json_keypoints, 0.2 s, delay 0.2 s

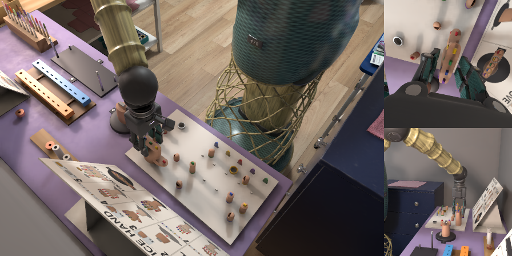R 695 -4 919, 0 0 -100, 100 3 0, 46. Camera 952 375 1628, -44 -37 -82, -67 74 2
{"arm": {"points": [695.2, -3.6, 1039.3, 662.6, -5.0, 919.2, 728.2, -3.1, 919.4]}}

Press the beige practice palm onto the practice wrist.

{"arm": {"points": [695.4, -3.9, 1038.6, 682.9, -4.6, 918.6, 708.4, -3.9, 918.7]}}
